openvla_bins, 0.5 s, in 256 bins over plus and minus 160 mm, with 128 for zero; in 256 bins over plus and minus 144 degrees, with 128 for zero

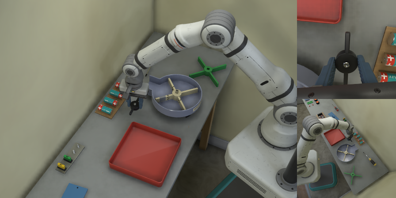R -57 23 1576, 0 66 75, -97 -17 16, 39. Base. Camera 1268, 0 -66 -75

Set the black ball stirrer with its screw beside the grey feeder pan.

128 152 155 128 128 128 77 128 128 128
